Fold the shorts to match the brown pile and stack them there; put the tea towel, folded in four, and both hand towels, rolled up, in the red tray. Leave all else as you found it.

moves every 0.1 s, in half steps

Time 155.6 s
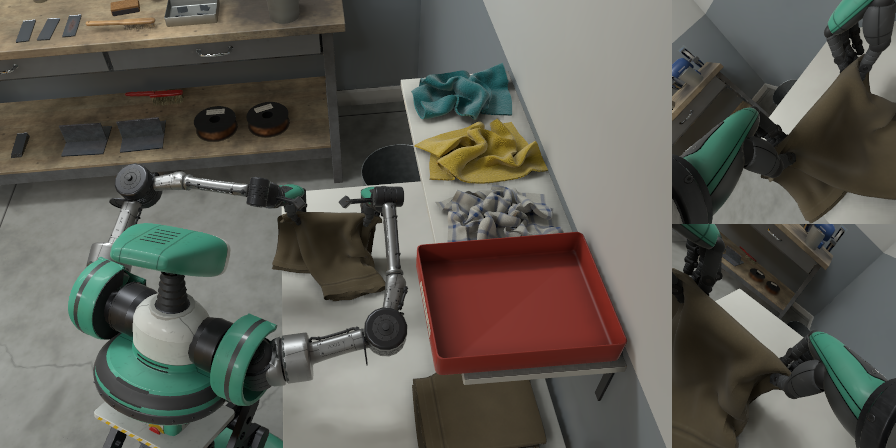C548 R503831549489599503485495599002t521534625i522554627m502549626r487547622l472549609e511813445 L457831553512599500455505411003t517468624i522449626m503450626r487452621l472451609e357792549

R478446503517510501500 L477446518512508492500
R479448505517510501500e501486483 L477446520514508491500
R477452506516510503500 L476450523514508491500
R473452507516512503500 L476452523514506491500
R473456509515512501500 L475458525514506491500
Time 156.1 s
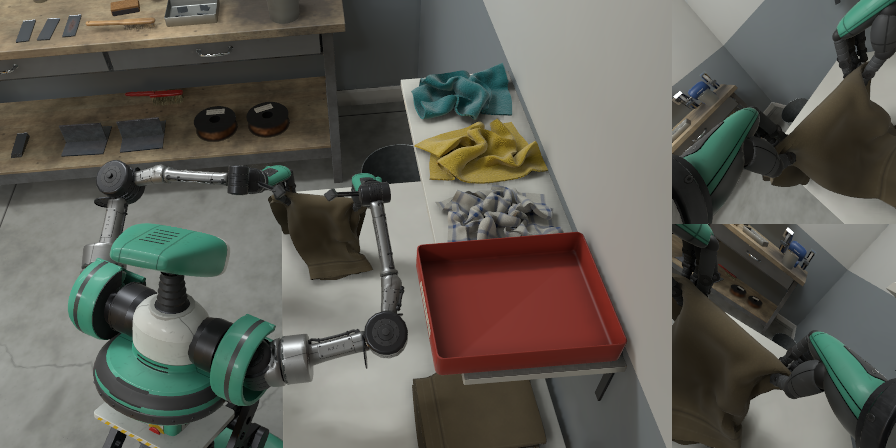C548 R496818551489597519495480598002t521534625i523554627m502549626r487547622l472549609e511811442 L451817559520597511450520416003t517468624i522449626m503450626r487452621l472451609e346789549

R473458509517510501500 L475460525514508491500m502510495
R470462510515512501500 L474460528512510492500
R470464510513516500500 L472462530508514493500e456502500
R466464512510516499500 L472464535508516493500
R465466514510516499500 L472466537508514493500
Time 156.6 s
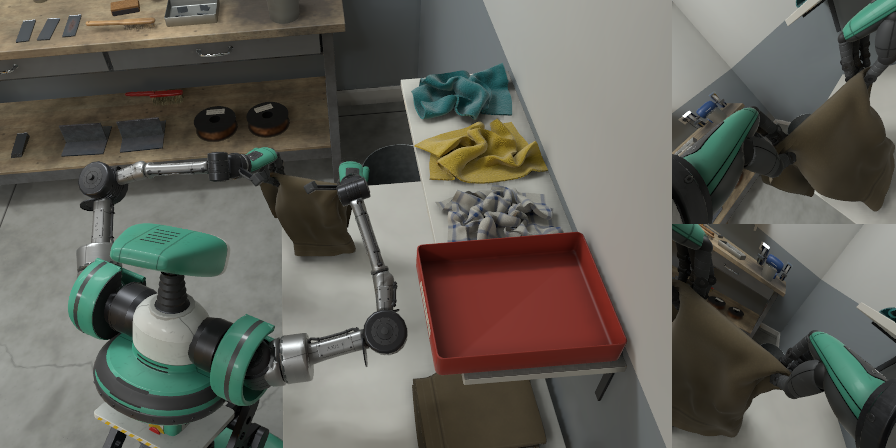C548 R489807555492594532507468594002t521534625i523554627m502549626r487547622l472549609e511808443 L445807568528594519443532424003t517468624i522449626m505449626r487452621l472451609e334790550

R463468515510518499500 L471470539506514494500
R463470517512518498500 L471470539506516492500
R460470518512518498500e491478524 L470470542508516491500
R460472518510518499500e490478527 L469472544508516493500
R457474517510516499500e489476529 L469474546508514493500
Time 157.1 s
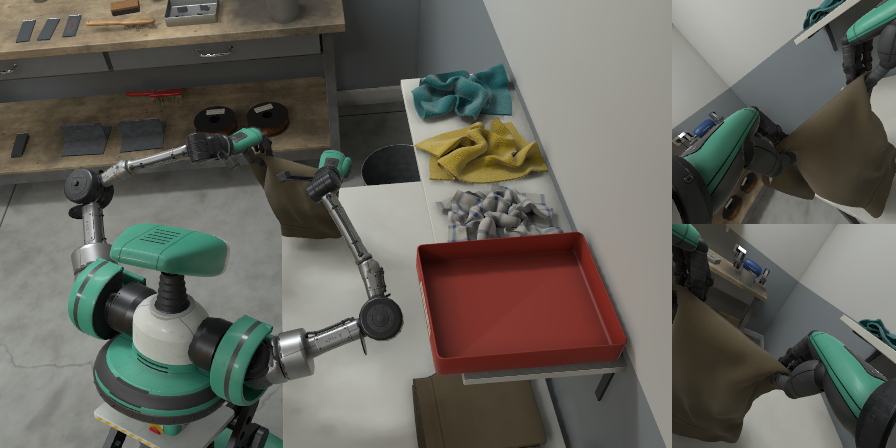C548 R479800560500591542522459588002t521534625i523554627m502549626r487547622l472549609e509803449 L437800579537591520435541435003t517468624i522449626m505449626r487452621l472451609e324795550

R458478519510516499500 L469478546506514492500
R465482516508514499500 L475484538504512494500
R474488511506510500500 L482488529504508494500e482504496
R487492504 L492492513e488498496
R496496499502502499500 L497494503502502499500e496502499
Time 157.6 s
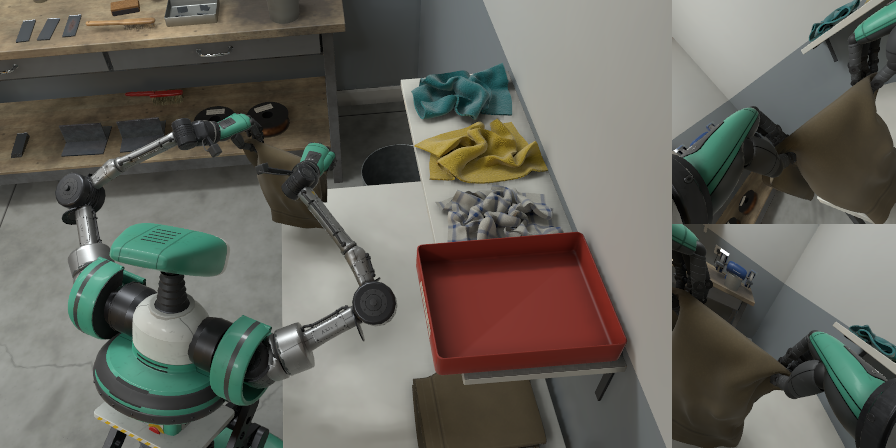C548 R471796564505588548531453583002t521534625i523554627m502549626r487547622l472549609e506799455 L432796588543588521432547443003t517468624i522449626m505449626r487452621l472451609e318798549

Le501506502
hold
R500498500
hold
hold
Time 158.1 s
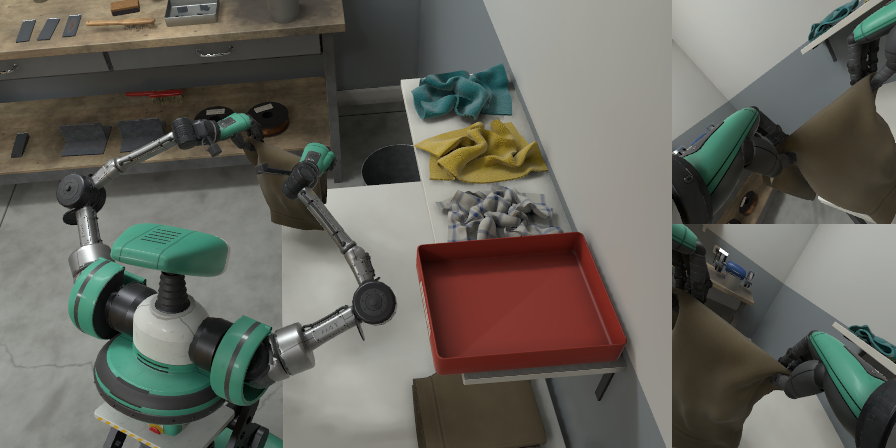C548 R471796564505588548531453583002t521534625i523554627m502549626r487547622l472549609e506799455 L432796588543588521432547444003t517468624i522449626m505449626r487452621l472451609e318798550

R499498496 L499498496
L497498497
hold
hold
L499498498
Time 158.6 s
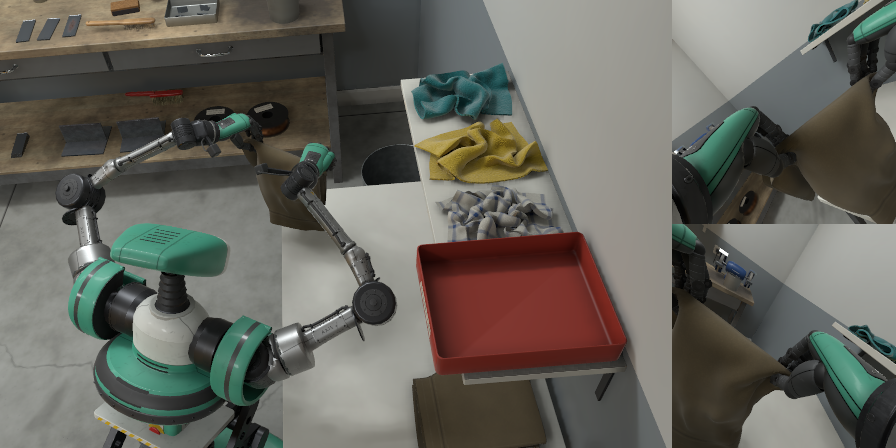C548 R471796564505588548531453583002t521534625i523554627m502549626r487547622l472549609e506799455 L432796588543588521432547444003t517468624i522449626m505449626r487452621l472451609e318798549

hold
hold
B499500498
B498500492
B496500482
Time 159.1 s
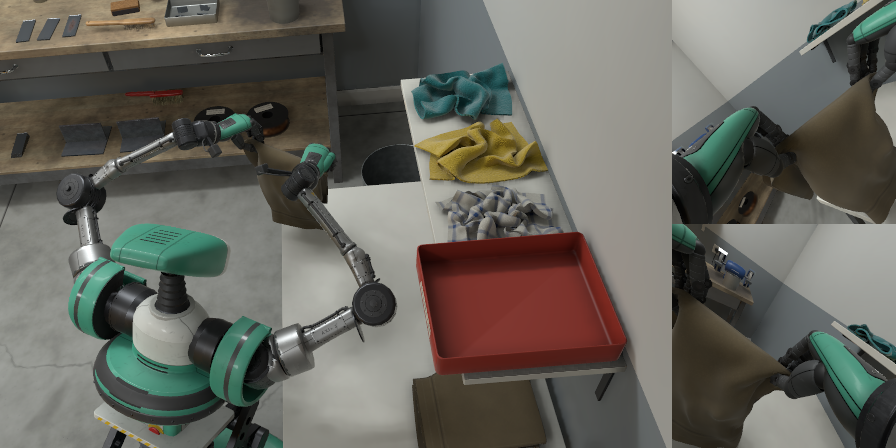C548 R471796563505588548532453583002t521534625i523554627m502549626r487547622l472549609e506799453 L432796587543588521432547444003t517468624i522449626m505449626r487452621l472451609e319798550

B494501472
B492501463
B490501455
B488502447
B487503440
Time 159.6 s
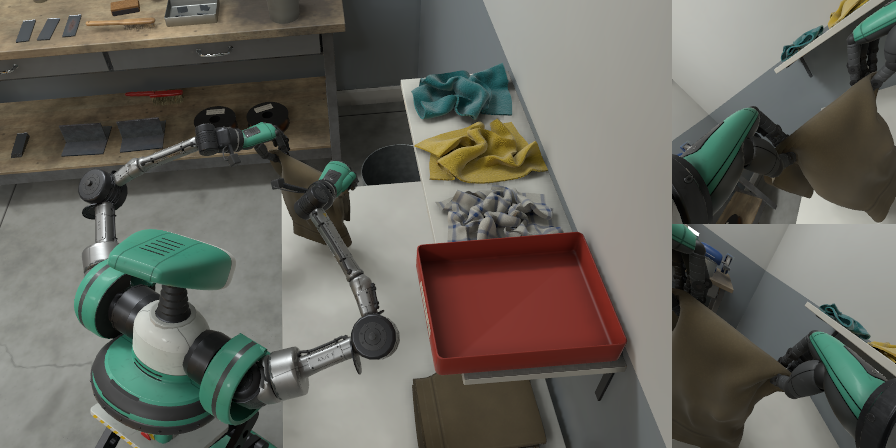C548 R487796543512588546544453577002t521534625i523554627m502549626r487547622l472549609e505799430 L452796573546588514424547455003t517468624i522449626m505449626r487452621l472451609e334798553

B486503433
B484502428
B483502424
B482503420
B482504418
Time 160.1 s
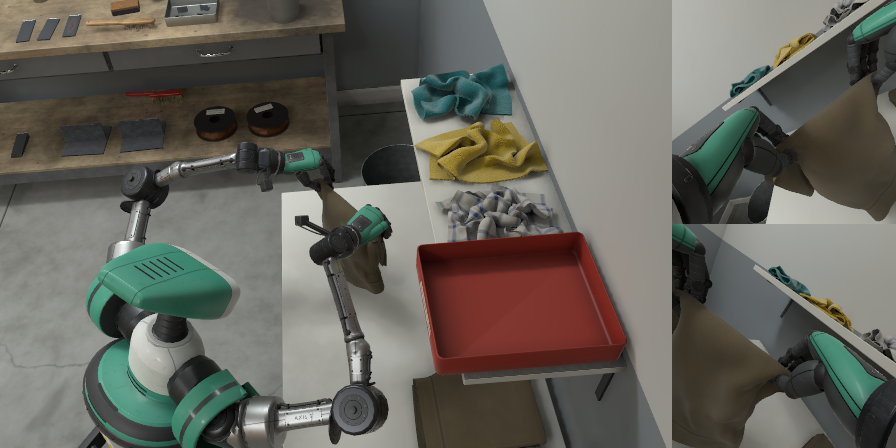C548 R507796502525588541563453562002t520534625i523554627m502549626r487547622l472549609e494799389 L482796541548588501414547477003t517468624i522449626m505449626r487452621l472451609e363798554

B482504418
B483503419
B483503420
B483503423
B484503427
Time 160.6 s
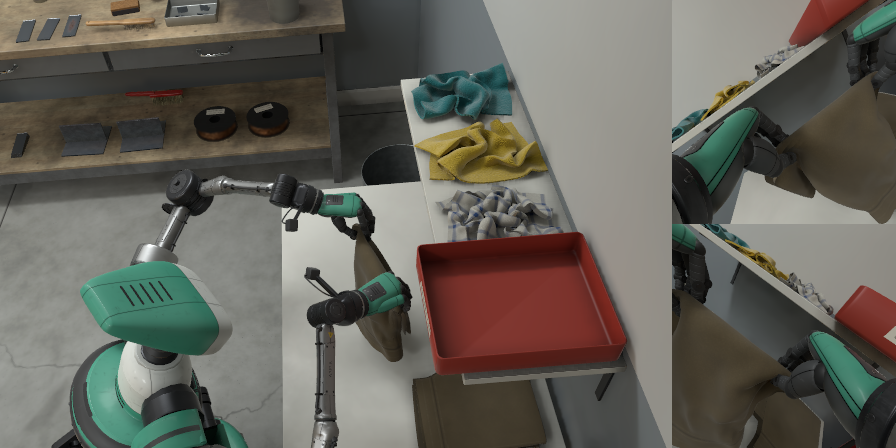C548 R516796458535588533577453543002t520534625i523554627m502549626r487547622l472549609e469799349 L502796502546588488411547501003t517468624i522449626m505449626r487452621l472451609e393798546

B485502432
B486502438
B488502445
B490502453
B492501462
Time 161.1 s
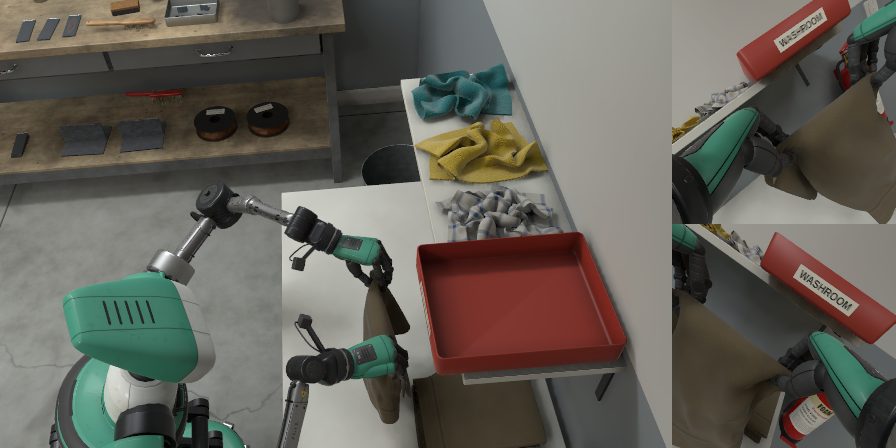C548 R512796417542588524585453522002t520534625i523554627m502549626r487547622l472549609e444799326 L510796463542588477415547523003t517468624i522449626m505449626r487452621l472451609e413798534

B493500471
B495500480
B498501489
hold
hold
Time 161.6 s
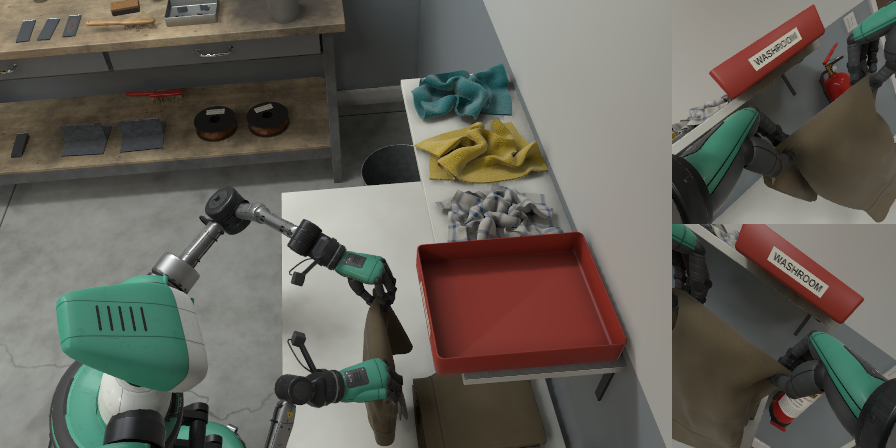C548 R510796406544588521587453516002t520534625i523554627m502549626r487547622l472549609e436799320 L510796452540588474416547529003t517468624i522449626m505449626r487452621l472451609e418798530

hold
hold
hold
hold
hold
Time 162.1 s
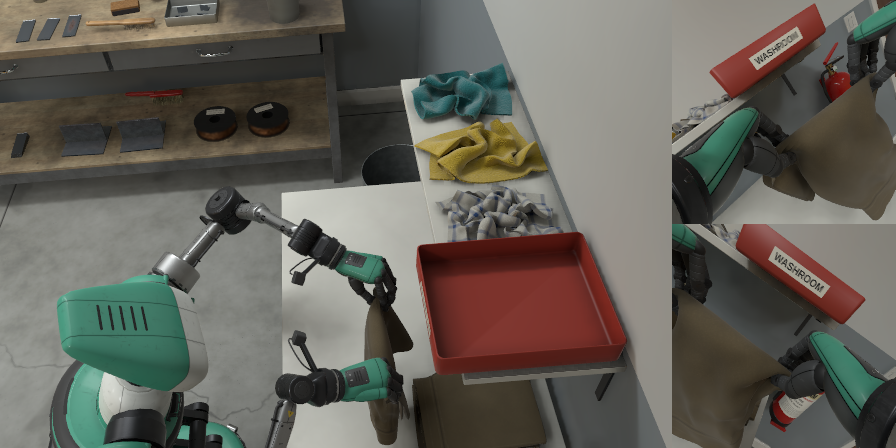C548 R510796407543588521587453516002t520534625i523554627m502549626r487547622l472549609e436799320 L510796453540588474416547529003t517468624i522449626m505449626r487452621l472451609e418798530

hold
hold
hold
hold
hold
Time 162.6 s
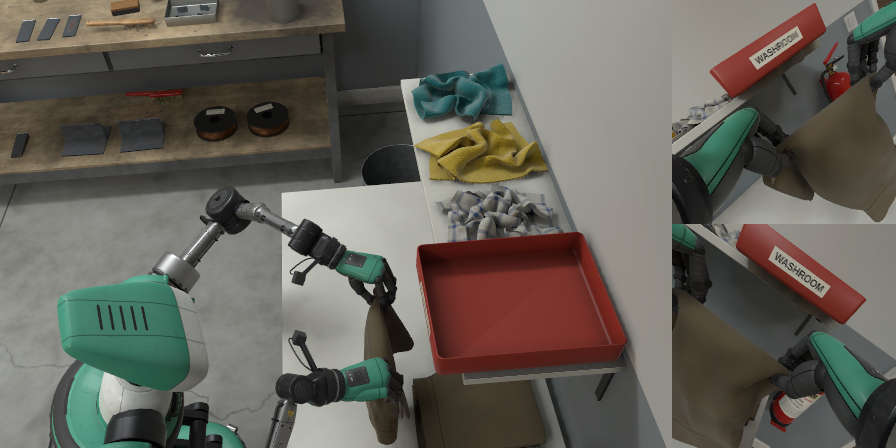C548 R510796407543588521587453516002t520534625i523554627m502549626r487547622l472549609e436799320 L510796453540588474416547529003t517468624i522449626m505449626r487452621l472451609e418798530

hold
hold
hold
hold
hold
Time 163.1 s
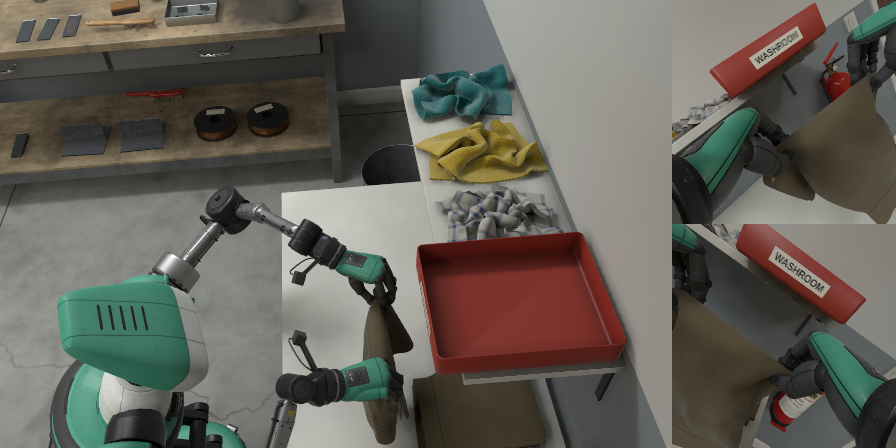C548 R510796407543588521587453517002t520534625i523554627m502549626r487547622l472549609e436799320 L510796453540588474416547529003t517468624i522449626m505449626r487452621l472451609e418798530

hold
hold
hold
hold
hold
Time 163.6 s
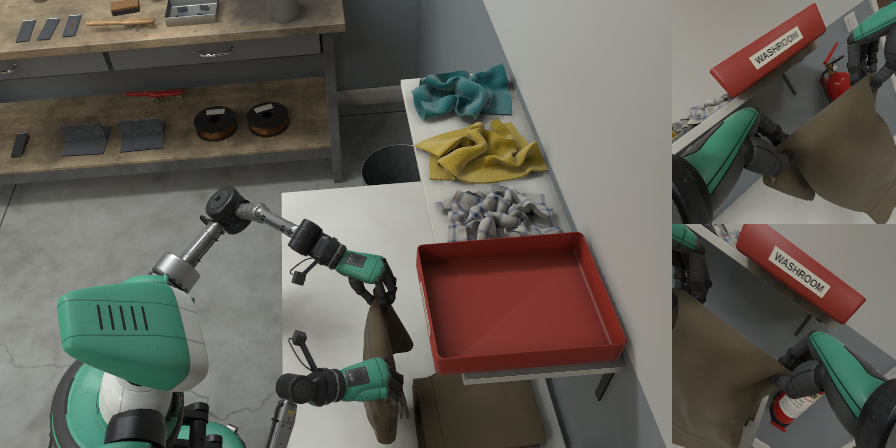C548 R510796407543588521587453516002t520534625i523554627m502549626r487547622l472549609e436799320 L510796453540588474416547529003t517468624i522449626m505449626r487452621l472451609e418798530

hold
hold
hold
hold
hold
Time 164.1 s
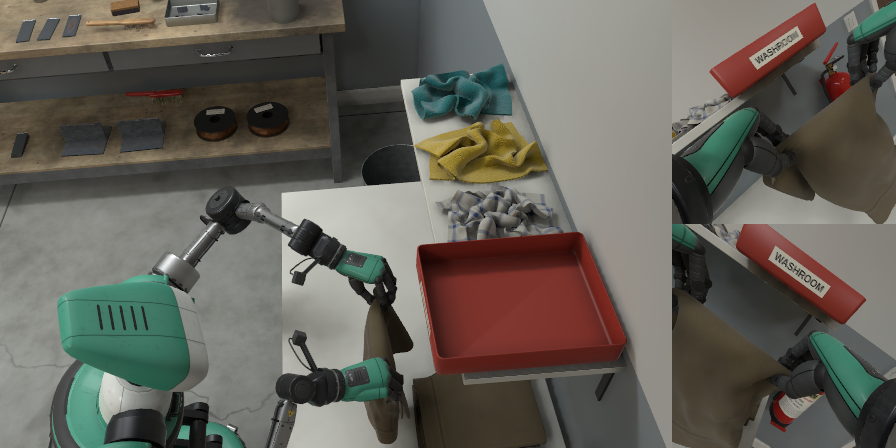C548 R510796407543588521587453516002t520534625i523554627m502549626r487547622l472549609e436799320 L510796453540588474416547529003t517468624i522449626m505449626r487452621l472451609e418798530

hold
hold
hold
hold
R504506501501500502500 L504506501501500502500
R511514501499500504500 L511514501501500504500
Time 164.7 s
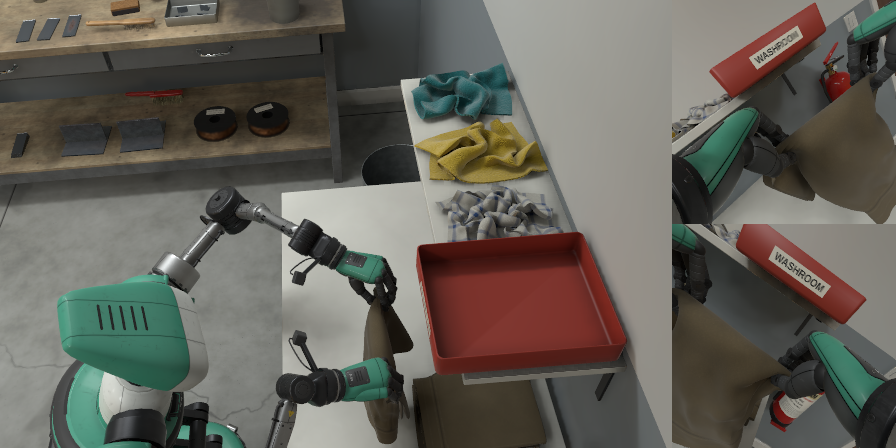C548 R510796407543588521587454516002t520534625i523554627m502549626r487547622l472549609e436800320 L511796453540588475416546529003t517468624i522449626m505449626r487452621l472451609e418798529

R519524500498500507500 L521524499502502506500
R525530500498500507500 L527532499503502508500
R528534501499500509500 L530534500503502509500
R528534501497500510500 L528534501503502509500
R528532501497500510500 L527532499503502508500
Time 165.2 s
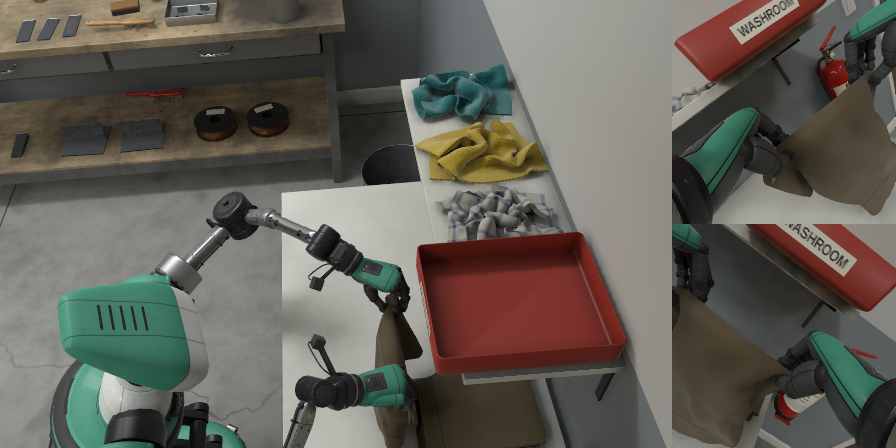C548 R517805407536591519590461518002t520534625i523554627m502549626r487547622l472549609e439802323 L517805453533591476413539531003t517468624i522449626m505449626r487452621l472451609e423800526

R528532501498500507500 L530530500503502508500
R530532500498500507500 L530530500504502507500
R530530500498500507500 L530532500504500507500
R530530500498500507500e511504515 L530532502503500508500
R530530500500498506500e509504514 L532530502502500506500e517502482
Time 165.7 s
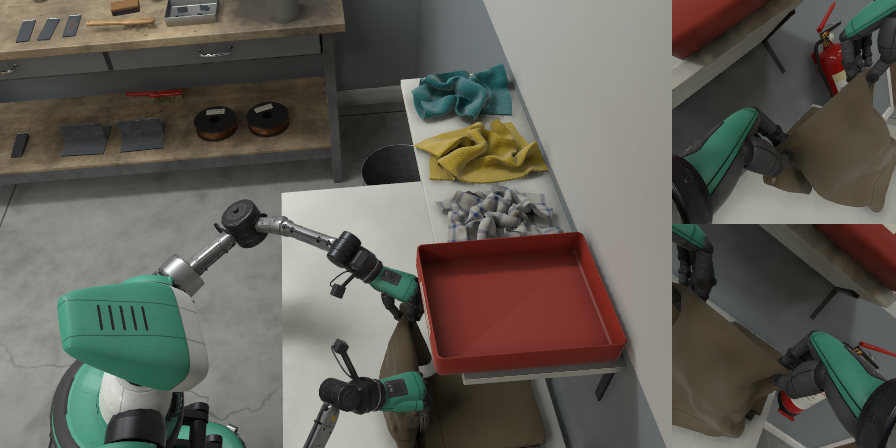C548 R525814407529594517593468519002t520534625i523554627m502549626r487547622l472549609e442804327 L526814453526594479411532533003t517468624i522449626m505450626r487452621l472451609e429803521

R530530502500498506500 L532530502502500506500
R532530502499500504500 L532528500502502506500
R534530501497500505500 L532532500502502506500
R534530501497500505500 L534530501504500505500
R532530502499500504500 L534530501504500505500
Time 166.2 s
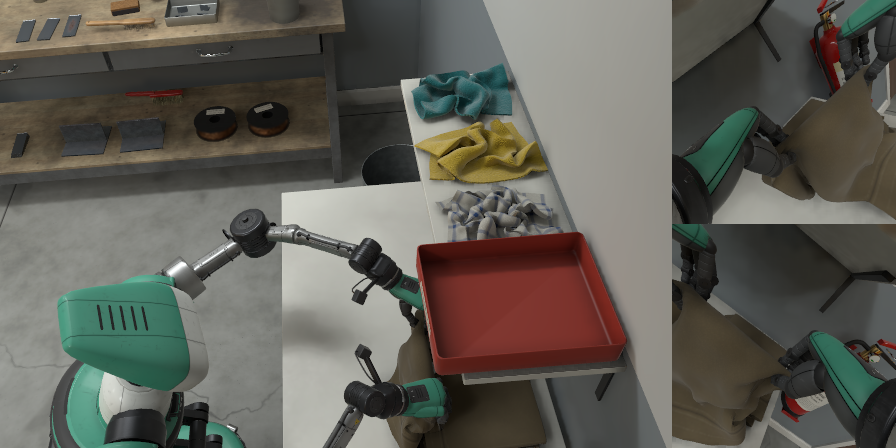C548 R534822408523596516594474520002t520534625i523554627m502549626r487547622l472549609e446806332 L535822454520596480410526535003t517468624i522449626m505450626r487452621l472451609e434805514

R534530499500500506500 L532528500501500504500
R534528501497500505500 L534528501501500504500
R534526501499500504500 L534528501501500504500
R534528501499500504500 L534528501503500503500
R536526500499500504500 L536526500503500503500
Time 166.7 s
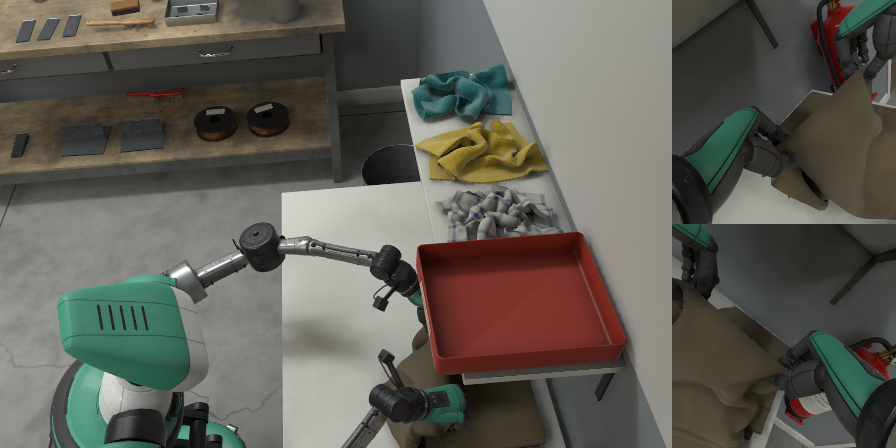C548 R543831409518597515596479521002t520534625i523553627m502549626r487547622l472549609e450809340 L544831454516597482409521535003t517468624i522449626m505450626r487452621l472451609e440808505

R537526502499500503500 L537526502502500506500
R534524501499500503500 L534526501501500504500
R528518501499500503500 L528522501503500503500
R519512500499500503500 L519514500
R510506499 L510504499
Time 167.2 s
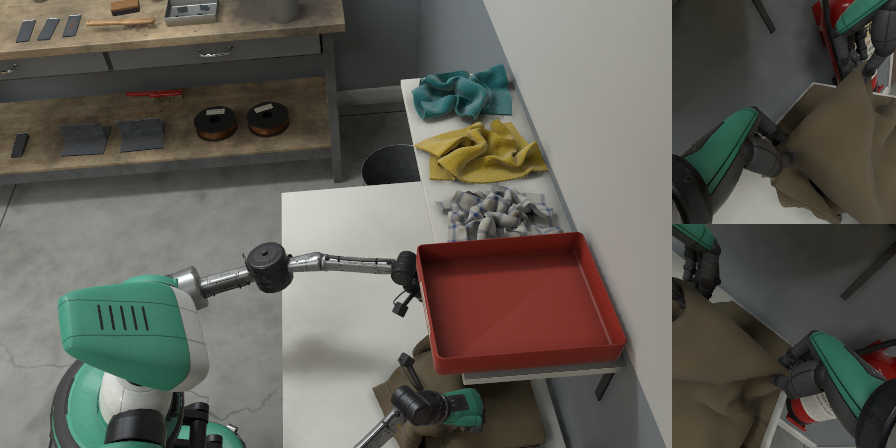C548 R551837409514598514596483522002t520534625i523553627m502549626r487547622l472549609e453812349 L552837455512598484408517536003t517468624i522449626m505450626r487452621l472451609e445810491

L503500501
L500498500500500500500
hold
hold
hold
